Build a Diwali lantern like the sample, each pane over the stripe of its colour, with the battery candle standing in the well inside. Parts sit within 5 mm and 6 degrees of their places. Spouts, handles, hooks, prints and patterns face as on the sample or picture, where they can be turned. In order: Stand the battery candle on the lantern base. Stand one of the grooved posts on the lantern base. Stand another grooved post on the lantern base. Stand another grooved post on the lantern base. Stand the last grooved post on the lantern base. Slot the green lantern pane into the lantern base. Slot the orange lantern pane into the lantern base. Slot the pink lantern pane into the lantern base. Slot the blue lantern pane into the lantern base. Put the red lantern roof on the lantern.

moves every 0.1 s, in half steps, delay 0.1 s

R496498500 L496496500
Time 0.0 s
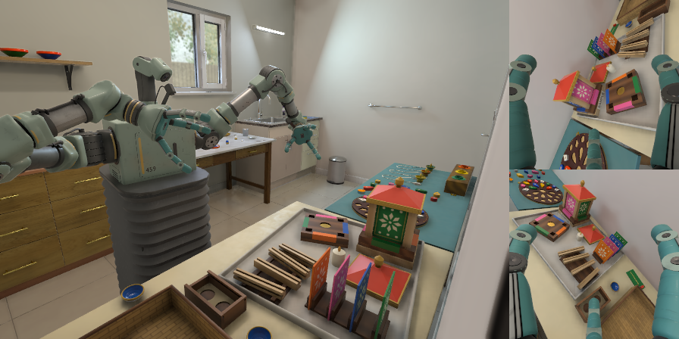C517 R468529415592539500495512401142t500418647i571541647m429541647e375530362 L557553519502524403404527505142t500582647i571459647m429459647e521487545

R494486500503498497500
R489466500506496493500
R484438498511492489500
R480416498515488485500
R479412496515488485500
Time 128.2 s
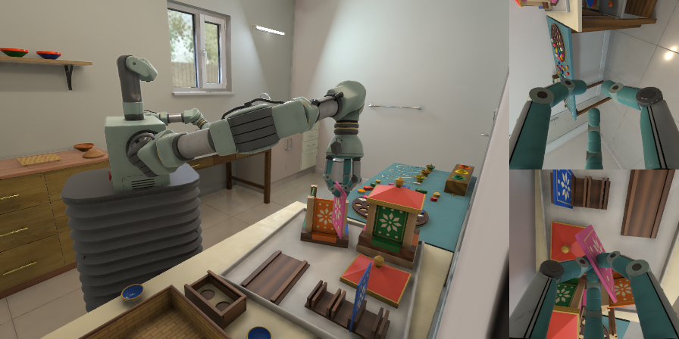C517 R562561413499598480446517583000t500494645i509505646m495502645e504516388 L460572611571557459433573485032t500519646i517490646m471483646e350543616

R516476595502450499500
R515476598502448499500
R517476597500448500500
R516476595499448498500
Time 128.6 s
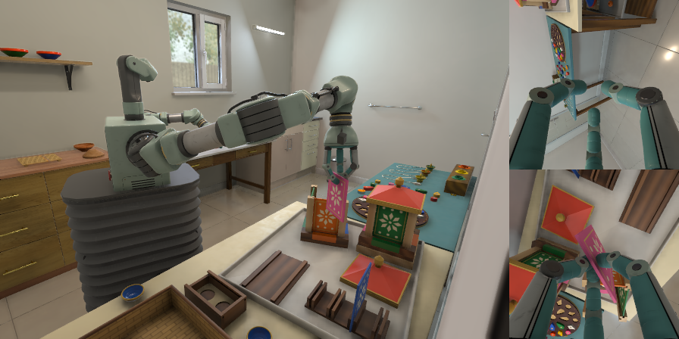C517 R565557429505598481425516565000t500494645i509505646m495502645e507513397 L460572611571557459433573485032t500519646i517490646m471483646e350543616

R516476595501450497500
R516476595502450499500
R516476595502450499500
R516476595502448499500
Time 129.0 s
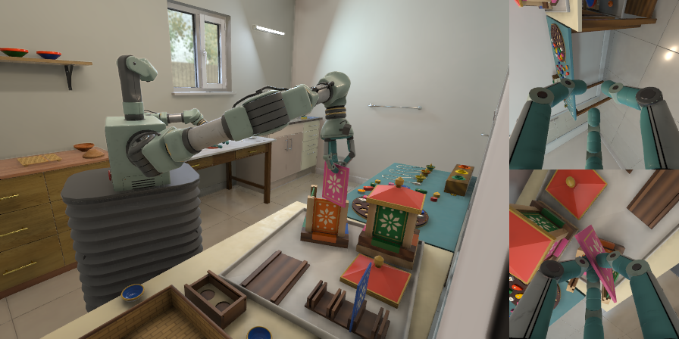C517 R568554444510598483411517542000t500494645i509505646m495502645e510510408 L460572611571557459433573485032t500519646i517490646m471483646e350543616

R516476595501448497500
R516476595501448497500
R515478593500450500500
R515478593500448500500
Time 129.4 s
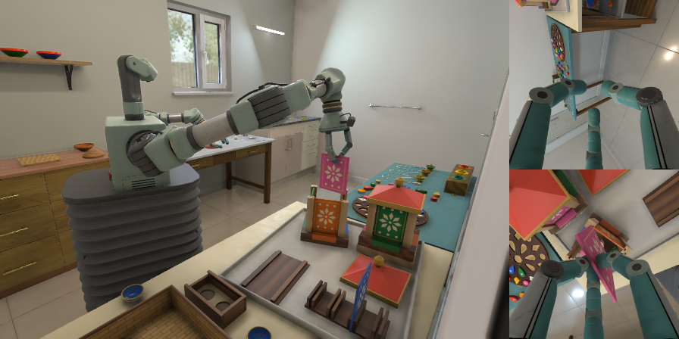C517 R571550460515598487403517515000t500494645i509505646m495502645e512508420 L460572611571557458433573485032t500519646i517490646m471483646e350543616

R517476593500448500500
R516484591501450497500
R515498583501456497500
R512518564502464499500
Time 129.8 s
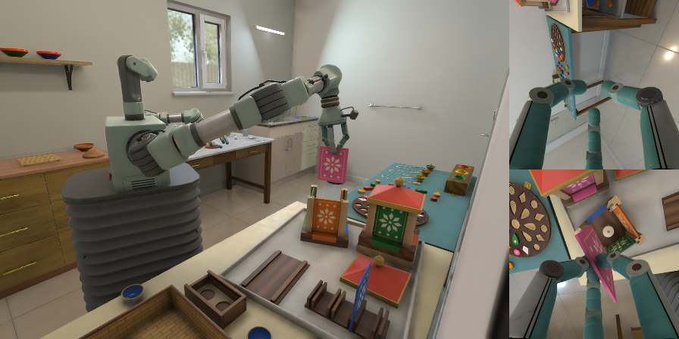C517 R574548475519598492402517488000t500494645i509505646m495502645e512507433 L460572612571557458433573485032t500519646i517490646m471483646e350543616

R508536540
R503538518502488499500
hold
hold
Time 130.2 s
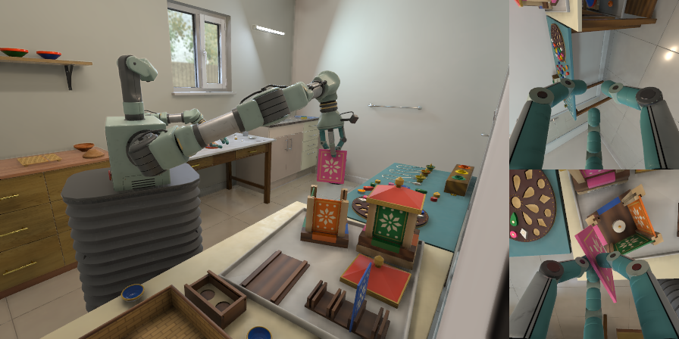C517 R575554481519598494404518478000t500494645i509505646m495502645e514510436 L460572611571557458433573485032t500519646i517490646m471483646e350543616

hold
R497498497500500500500
hold
R498500496
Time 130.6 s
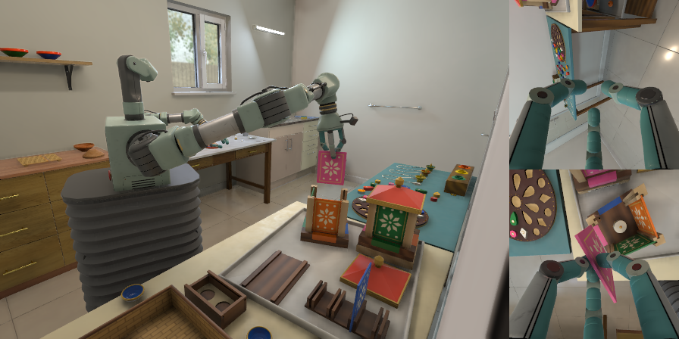C517 R575554481520598494404518478000t500494645i509505646m495502645e514510436 L460572611571557458433573485032t500519646i517490646m471483646e350543616

R498506494499498503500
R496512491497498503500
R496514491
R495512493499498503500
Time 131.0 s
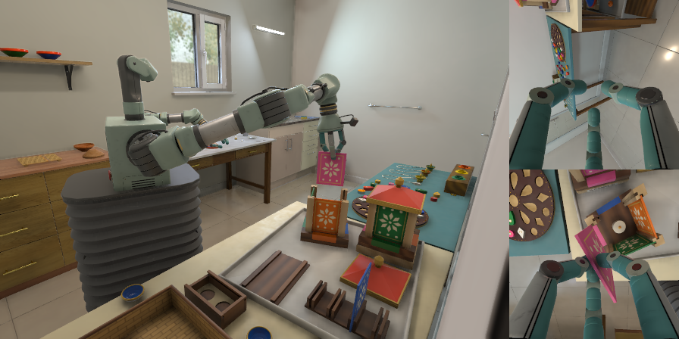C517 R575555480518598493404516477000t500494645i509505646m495502645e514511436 L460572611571557458433573485032t500519646i517490646m471483646e350543616

hold
R498504496
R498506496
R498510496
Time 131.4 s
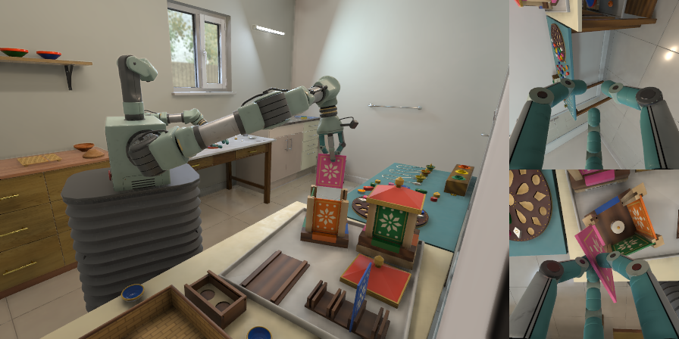C517 R575557480518598493404516476000t500494645i509505646m495502645e514512435 L460572611571557458433573485032t500519646i517490646m471483646e350543616

R498514496
R498514496
R498512496
R497506497
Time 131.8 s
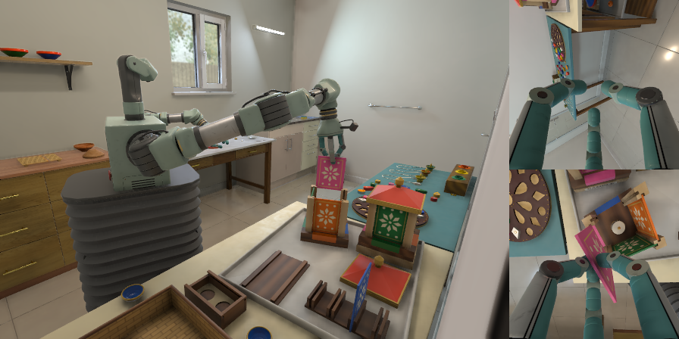C517 R575559480518598493404516476000t500494645i509505646m495502645e515513435 L460572611571557458433573485032t500519646i517490646m471483646e350543616

hold
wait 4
R500498494
hold
hold
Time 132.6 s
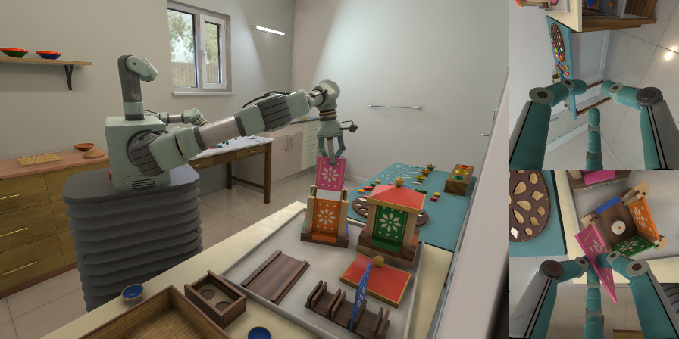C517 R575560480518598493404516476000t500494645i509505646m495502645e515513434 L460572611571557458433573485032t500519646i517490646m471483646e350543616

hold
hold
R498520494
R498544494
R498570494500498500500
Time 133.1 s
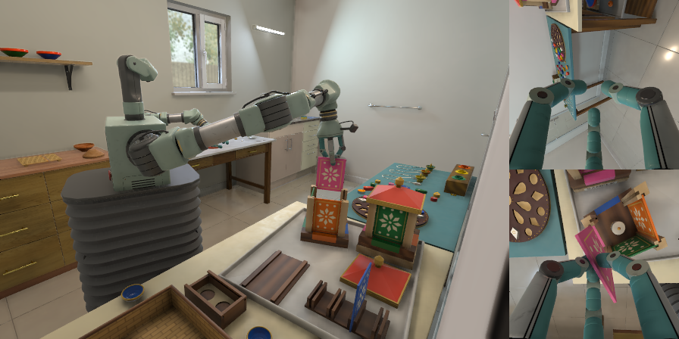C517 R575561480518598493404516476000t500494645i509505646m495502645e516515433 L460572611571557458433573485032t500519646i517490646m471483646e350543616

R497584497
R497590497
R496592495500498500500
R496586495
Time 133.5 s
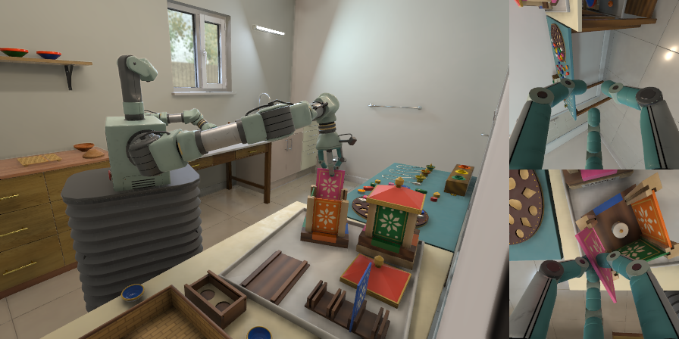C517 R575574480518598493404516476000t500493645i509505646m495502645e518522430 L460572611571557458433573485032t500519646i517490646m471483646e350543616

R498578494
R498564494
R498548496
hold
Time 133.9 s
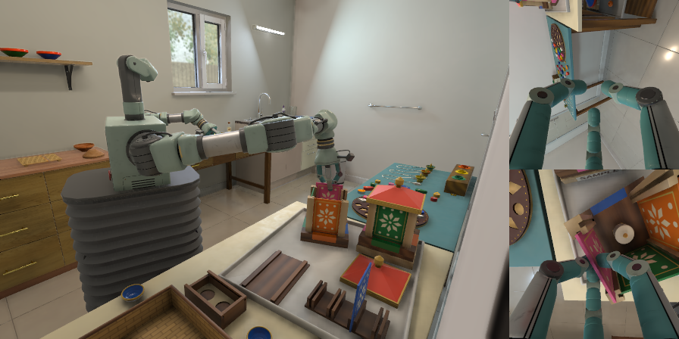C517 R575586479518598493404516475000t500494645i509505646m495502645e519529428 L460572611571557458433573485032t500519646i517490646m471483646e350543616

R497512497
hold
R498502496500498500500
Ri470483474
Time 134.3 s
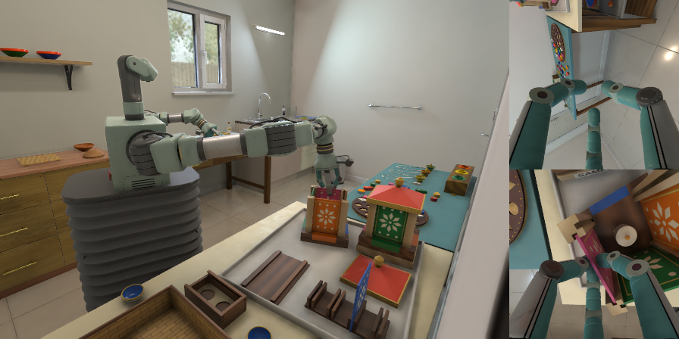C517 R575589479518598493405516475000t500493645i509505646m495502645e519530428 L460572611571557458433573485032t500519646i517490646m471483646e350543616

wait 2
Rt500512493i483490489m516491489
Rt500499500i500499500m501500500
Rt500498500i501501500m499501500
Rt500498500i502501500m498502500
